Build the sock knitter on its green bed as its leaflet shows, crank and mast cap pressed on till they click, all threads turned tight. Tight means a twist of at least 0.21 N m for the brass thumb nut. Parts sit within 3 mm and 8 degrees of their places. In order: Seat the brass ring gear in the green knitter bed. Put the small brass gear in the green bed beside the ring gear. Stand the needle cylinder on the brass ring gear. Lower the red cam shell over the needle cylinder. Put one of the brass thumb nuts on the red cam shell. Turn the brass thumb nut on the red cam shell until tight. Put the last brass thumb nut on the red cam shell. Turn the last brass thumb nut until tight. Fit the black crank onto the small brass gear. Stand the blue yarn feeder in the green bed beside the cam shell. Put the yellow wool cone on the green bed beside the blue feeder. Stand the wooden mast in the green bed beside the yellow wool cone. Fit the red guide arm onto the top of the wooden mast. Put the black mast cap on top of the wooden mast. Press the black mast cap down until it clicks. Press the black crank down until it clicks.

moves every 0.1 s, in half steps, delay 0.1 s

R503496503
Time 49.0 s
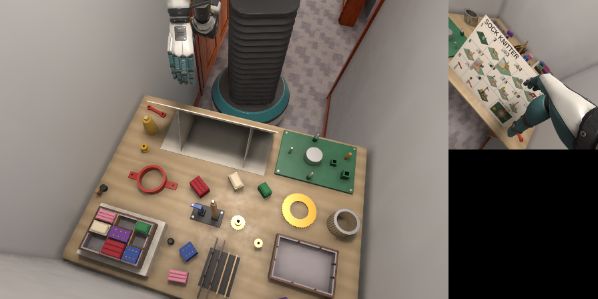C564 R469668407500600500502500400096t515488623i521606624m504606625r487607622l472604602e480682476

Rm500498500
Ri498500500m500481499r500489501l500498501
Ri496500500m500456485r500458494l502476507
Ri495500500m502445462r502437467l506446496
Rm502459456r503449447l507439468
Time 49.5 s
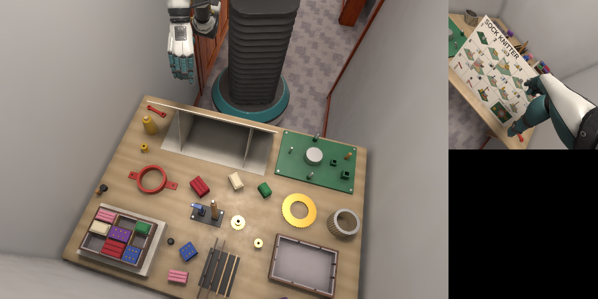C564 R469668407500600500502500400086t515488623i518605624m504572617r487577620l473589608e480682476

Ri498500500m502482469r502477457l505461455
Rl501488464
Rm500499494r500500496l500500486
Rm500500495r500500498l501500497
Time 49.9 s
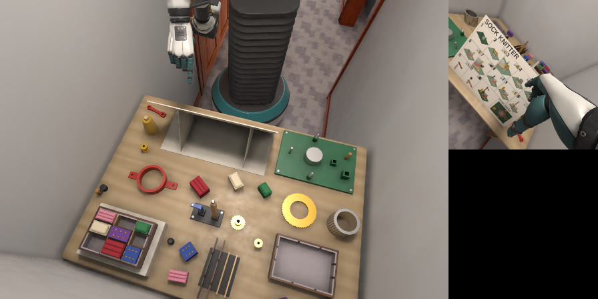C564 R469668407500600500502500400071t515488623i516605624m506543579r490540571l478538564e480682476

R501498502r500500498l501500498
R501504504500504500500r500500498
R503514508499512498500r500500498
R504524511498520494500r500500498l500501499
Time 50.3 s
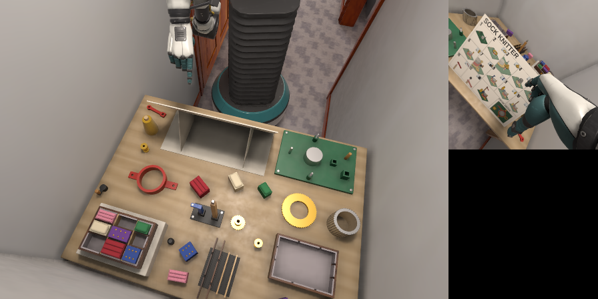C564 R469669407500600500500500400072t515488623i516605624m506544574r490540569l479538561e480682477

R503536516495528493500r500500498
R503544522495536493500l500501499
R504552528493542492500
R502556535492546488500
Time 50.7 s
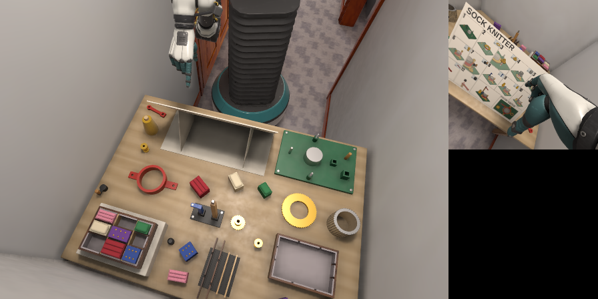C564 R469677410505600497478498402072t515488623i515605624m506544574r490540567l479539560e481691481

R500556542489548487500
R498554549485552486500
R495552557483554487500
R492546562482552485500
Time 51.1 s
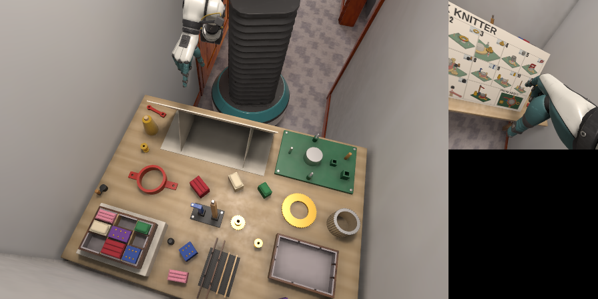C564 R469689419511598484445493417072t515488623i515605624m506544574r490540567l479539560e484705493

R491540567480550486500
R489532572478550486500
R489524572476548487500
R488516568477542489500
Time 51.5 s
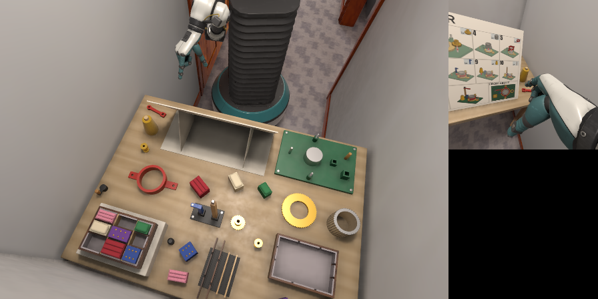C564 R466698433512592462416489447072t515488623i515605624m506544574r490540567l479539560e489719514

R488510563480536490500
R490504556484530491500
R491500548485524493500
R493498534490518495500
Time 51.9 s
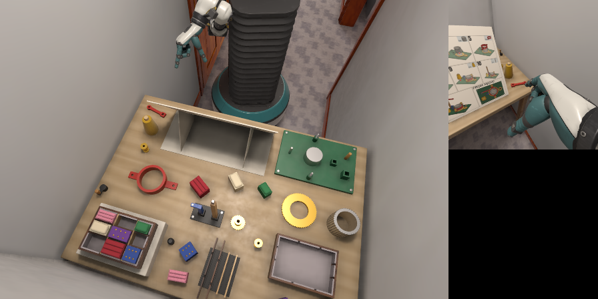C564 R463699444508586450406489467072t515488623i515605624m506544574r490540567l479539560e490723524

R497498522493510498500
R501498510497504499500
hold
hold
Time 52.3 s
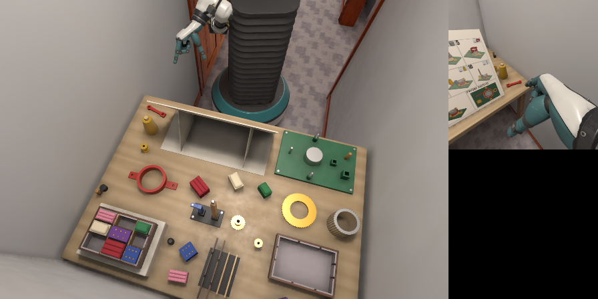C564 R462699447506583445404490473072t515488623i515605624m506544574r490540567l479539560e491725530

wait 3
R503496501
R505494502
hold
hold
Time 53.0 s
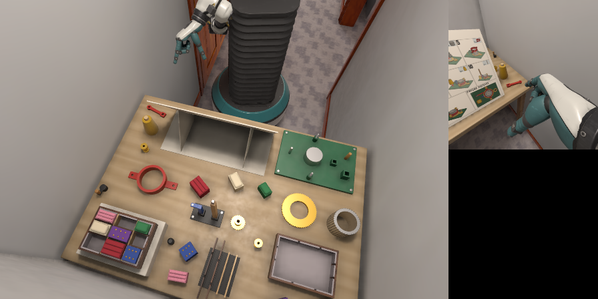C564 R463699447506584446404490473072t515488623i515605624m506544574r490540567l479539560e491724529

R503496501
hold
R503494501
R503488501e496492501
R503474501e497478503
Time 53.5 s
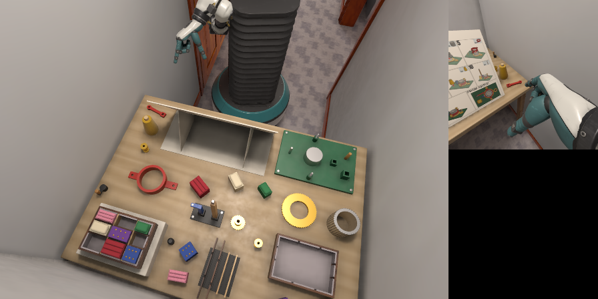C564 R463699447506584446404490473072t515488623i515605624m506544574r490540567l479539560e491724529

R503460503e498462507
R503452503e498454507
R501444504e496450501
R501442502e497450497
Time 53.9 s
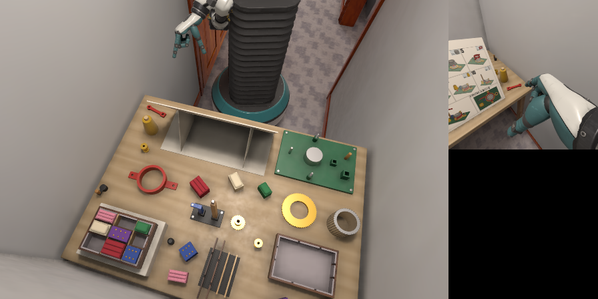C564 R463690447506584445404490473072t515488623i515605624m506544574r490540567l479539560e492718529

R503448501e496452501
R502454499498500501500e498454507
R503456501e498456507
R503458501e498456505
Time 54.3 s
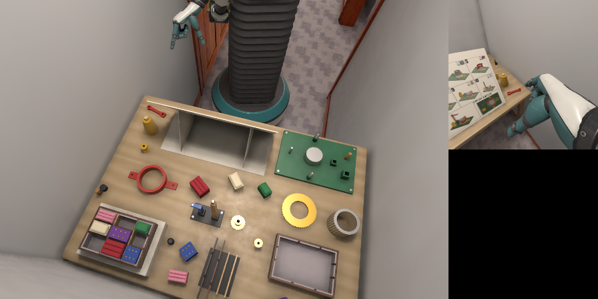C564 R463680447506583445404489473072t515488623i515605624m506544574r490540567l479539560e492708528

R503458501e497456503
R503460501e496456506
R503458501e497456503
R503460501e498458505
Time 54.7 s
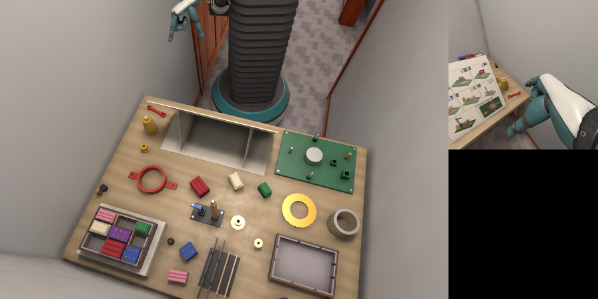C564 R463672448506583445404489473072t515488623i515605624m506544574r490540567l479539560e492699529

R502460499500500500500e497458503
R502460499e495456504
R503460501e496456506
R503460501e496456506
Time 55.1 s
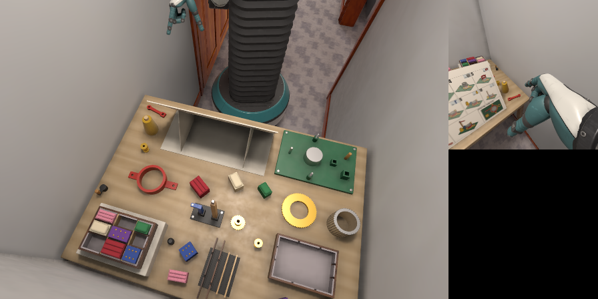C564 R463663447506583445404489474072t515488623i515605624m506544574r490540567l479539560e493688530

R503458501e497456503
R503462501e496458506
R503474501502500499500e496462514
R503486501
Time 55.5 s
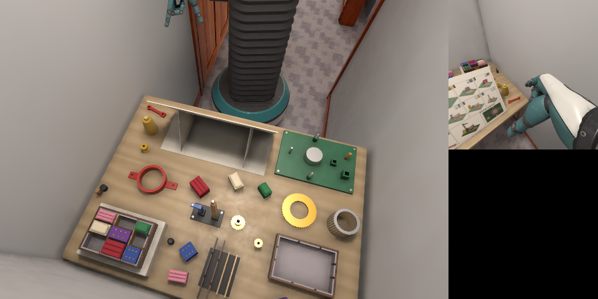C564 R463656447506583445404489474072t515488623i515605624m506544574r490540567l479539560e493682530

hold
hold
R504496499
hold
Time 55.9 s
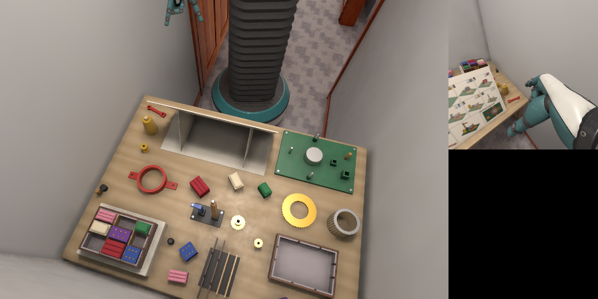C564 R463656448506584446404490473072t515488623i515605624m506544574r490540567l479539560e492679532

hold
B502500503
B507500511
B514499520
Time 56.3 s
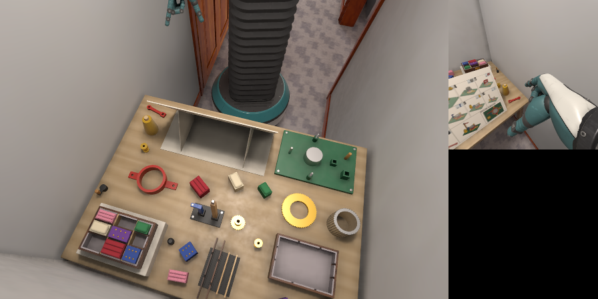C564 R463656447507584446404490473072t515488623i515605624m506544574r490540567l479539560e493679531

B520499529
R501500491 B526499538
B532499546
B537499554
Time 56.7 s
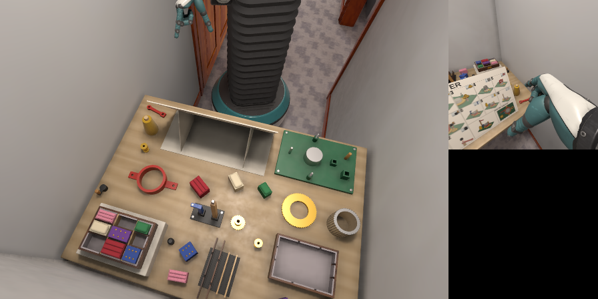C564 R474656431512584446407490464072t515488623i515605624m506544574r490540567l479539560e495679519

B541499559
B544499565
B548499570
B551500575
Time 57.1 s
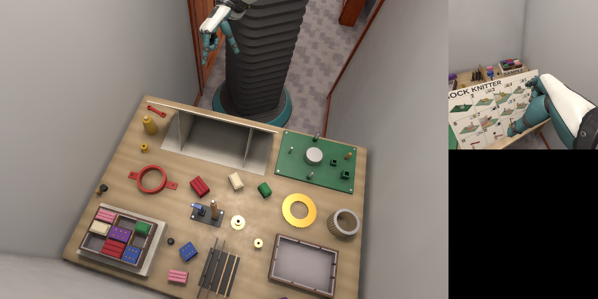C564 R497656403521584449415490448072t515488623i515605624m506544574r490540567l479539560e502679495

B552500576
B553500577
B554500578
B552500576
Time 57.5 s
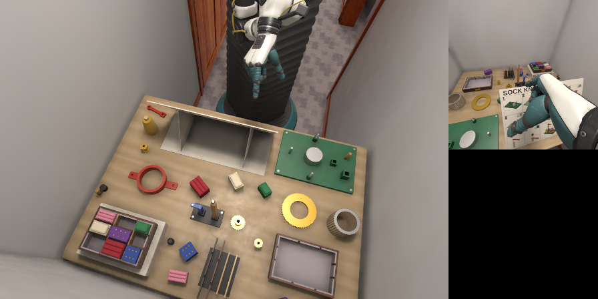C564 R534656374531584455428490431072t515488623i515605624m506544574r490540567l479539560e519679466

B551500575
B548500571
B546500567
B542499562
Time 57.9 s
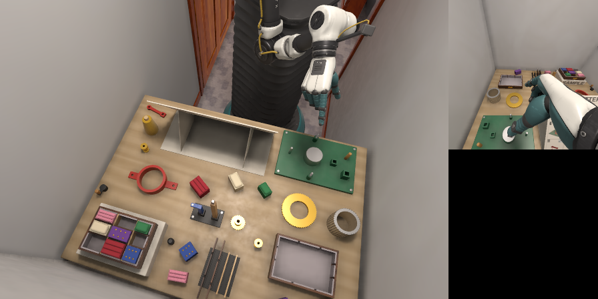C564 R574656355540584463445490417072t515488623i515605624m506544574r490540567l479539560e540679441

B538499556
B533499548
B528499540
B522499532
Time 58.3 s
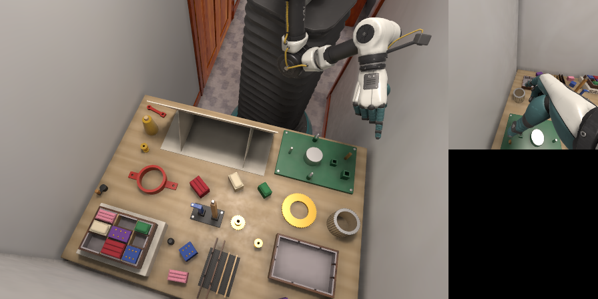C564 R606656347545584470458490410072t515488623i515605624m506544574r490540567l479539560e559679426

B515499523
B509500514
hold
hold
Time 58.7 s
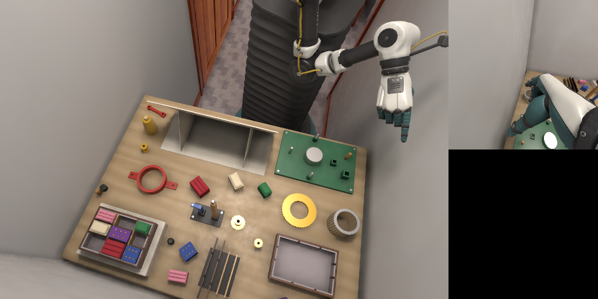C564 R618656345547584472464490407072t515488623i515605624m506544574r490540567l479539560e569679420

hold
hold
hold
hold
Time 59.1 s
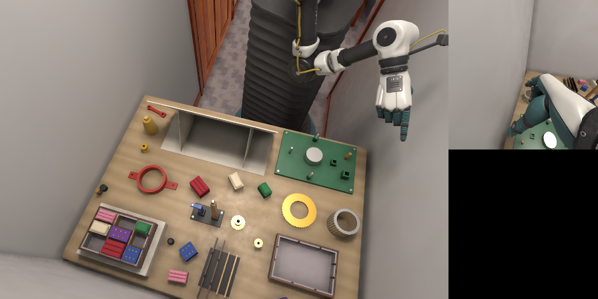C564 R618656346547584472464490407072t515488623i515605624m506544574r490540567l479539560e569679420

hold
hold
hold
E496502
E477514
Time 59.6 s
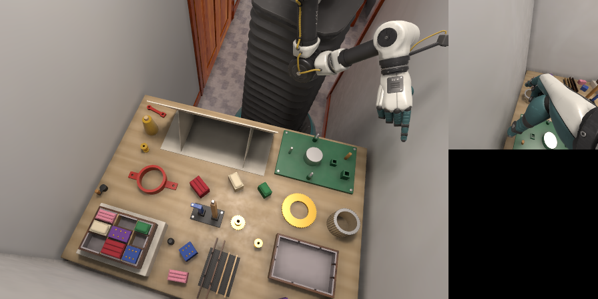C564 R618656346547584472464490407072t515488623i515605624m506544574r490540567l479539560e569679420

E446532
E411553
E385569
E376574
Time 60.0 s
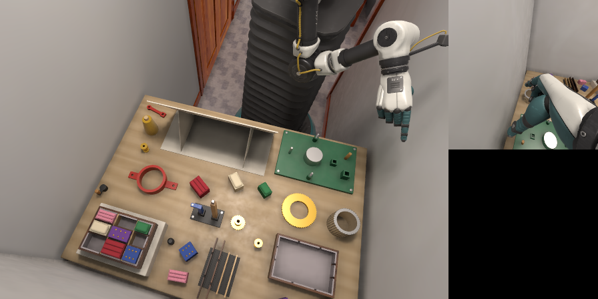C564 R618656346547584472464490407072t515488623i515605624m506544574r490540567l479539560e569679420

E385570
E410554
hold
hold
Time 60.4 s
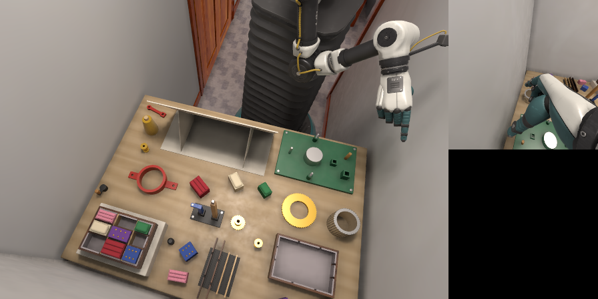C564 R618656346547584472464490407072t515488623i515605624m506544574r490540567l479539560e569679420

hold
hold
hold
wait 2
R493508491498500502500t500505501i500496501
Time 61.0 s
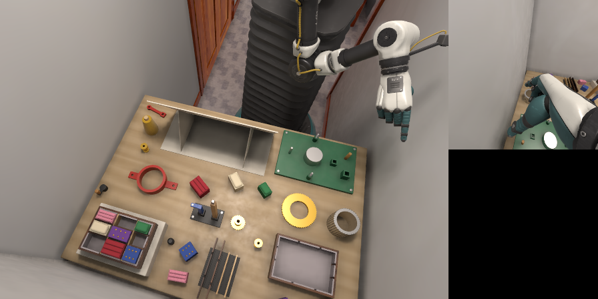C564 R618656346547584472464490407072t515488623i515605624m506544574r490540567l479539560e569679420

R484520476495500507500t500511501i500490501
R472534454492498513500t500508501
R466544437489494518500t500510500i500489499
R460554427491492522500t500510495
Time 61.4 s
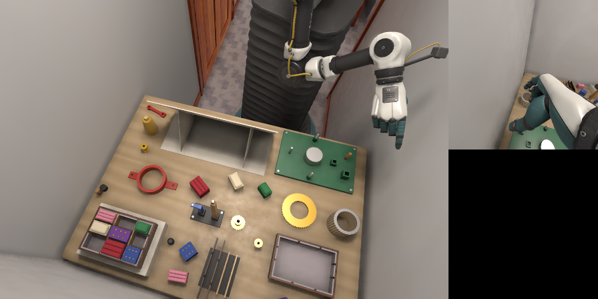C564 R614661339542586470466484407057t515497624i516595625m506544574r490540567l479539560e559679415

R460564427496490523500t500508496i500492494
R459570434499492522500t500506493i500494492
R457574444503492522500t500506491i500496492
R452578453507494521500t500505491i500496493
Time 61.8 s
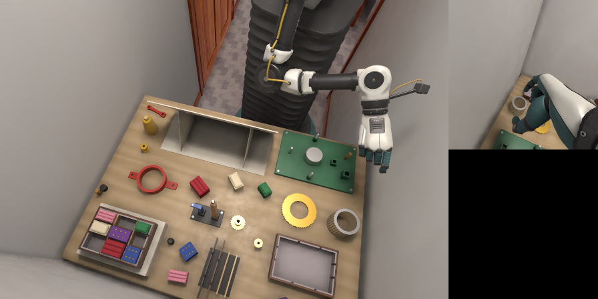C564 R604675324530591470475477406041t516508619i516584618m506544574r490540567l479539560e537673403

R447580460511496520500t500505491i500496492
R442582467513500518500t500508498i500491498m500500499r500501498l500500499
R437582475513500516500t500502498i500498497m501500500r500501499
R435580484515502516500t500508499i501493499m500500499r500501498l500500499
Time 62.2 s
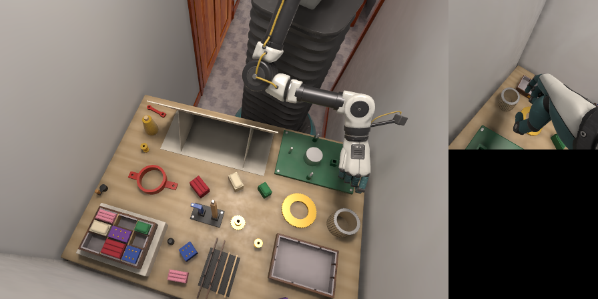C564 R593693316518596478480482404029t516516610i516577611m506544574r490540566l478539559e526666398

R431580489517502516500t501513496i502487495m500500497r500500497l501500497
R430576495516504514500t500500501i500499499m499500500r500500501l501500500
R429576501516506514500t500492500i499508500m500500502l500500501
R430572507516506512500r500500502l500500502
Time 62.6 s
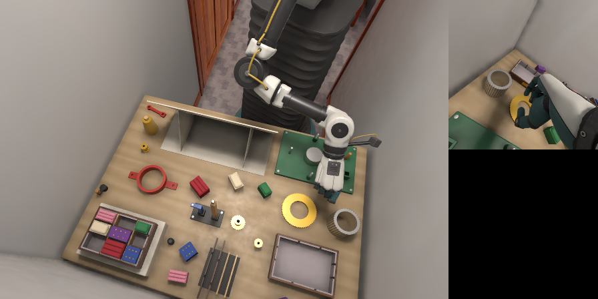C564 R577710314507599490479491403019t516523609i517571608m506544573r490540565l479539558e519662397

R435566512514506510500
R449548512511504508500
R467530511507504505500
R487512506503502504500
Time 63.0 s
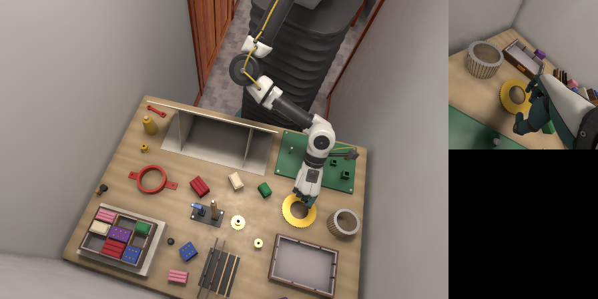C564 R565723316501600499476499403032t516514608i516579609m506544575r490540566l479539559e515661399

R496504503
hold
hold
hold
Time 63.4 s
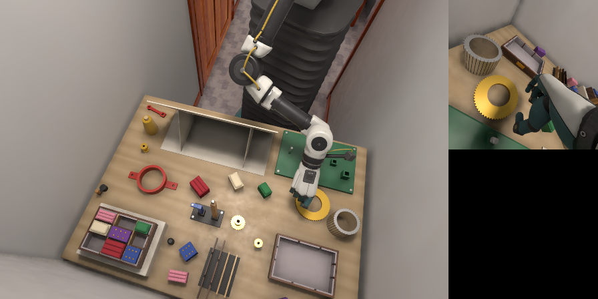C564 R564724316500600500476500403032t516514608i516579609m506544575r490540566l479539559e515661399

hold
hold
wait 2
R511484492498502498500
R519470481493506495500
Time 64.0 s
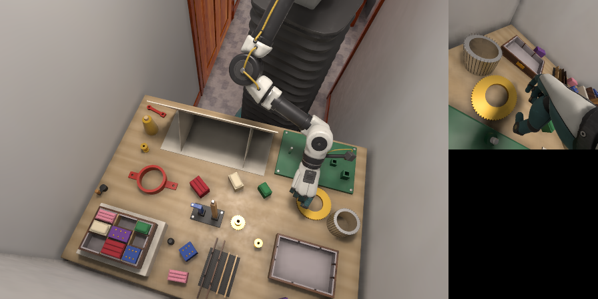C564 R564724316500600500475500403032t516514608i516579609m506544575r490540566l479539559e515661399

R529450465487514492500
R532436457482522491500
R533430452482526489500
R529434455484528488500
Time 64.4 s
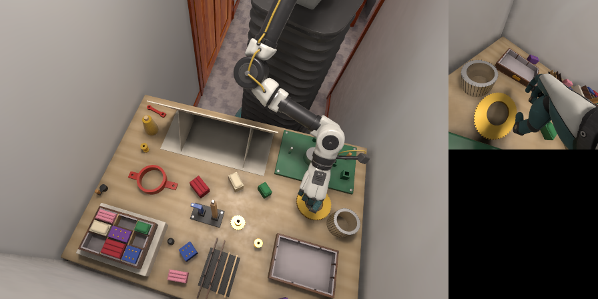C564 R569714308505599490464492407032t516514608i516579609m506544575r490540566l479539559e519661396

R524442462484532488500
R521452468486534488500
R517466477490534487500
R513476482492534489500
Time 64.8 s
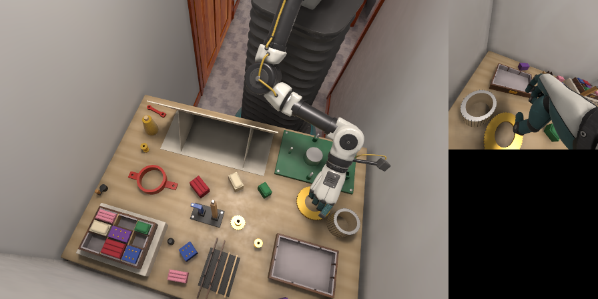C564 R574703300510597478444488418032t516514608i516579609m506544575r490540566l479539559e528663392

R513490490494536489500
R514504500496536490500
R518522511500536490500
R520536523505536491500
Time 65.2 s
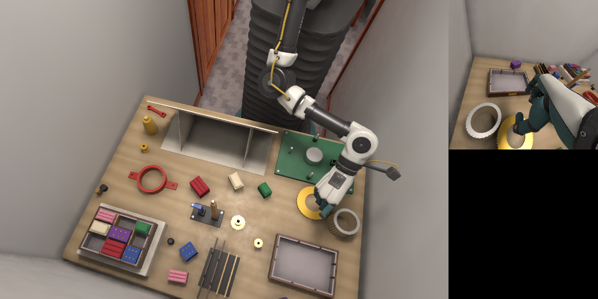C564 R577703298511595472424490436032t516514608i516579609m506544575r490540566l479539559e539666391

R526552536509536494500
R530564548512534496500
R533570557512528498500
R529564558512520500500
